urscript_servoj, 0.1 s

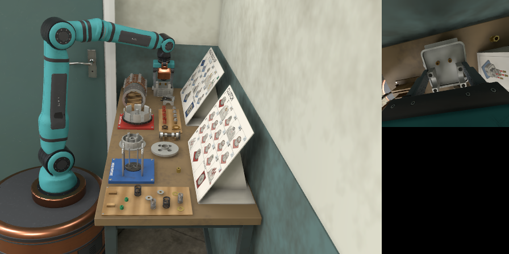R joints -24 1 104 7 71 120, 613 279 60, 2 14 -99, 99 -13 0, 79. Camera 265 -1710 776, 23 87 -44, 97 -22 7
servoj([-0.4231, 0.0167, 1.8077, 0.1303, 1.2368, 2.0860])
rq_move(72)

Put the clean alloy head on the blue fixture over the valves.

servoj([-0.4205, 0.0106, 1.7852, 0.1291, 1.2672, 2.0873])
rq_move(96)
